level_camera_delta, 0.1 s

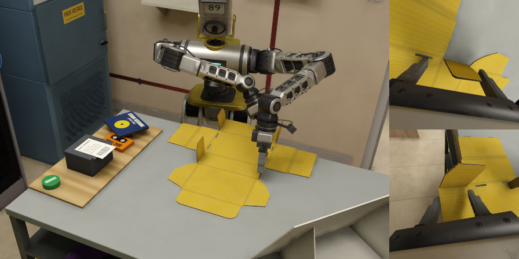R 302 904 1419, 48 75 -45, -38 -28 -88, 59. L 240 900 1207, -7 96 -28, -23 -29 -93, 108. Camera 933, 1 54 84, 100 -1 0

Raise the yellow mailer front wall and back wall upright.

R494476489505499488482 L501509502501500499501
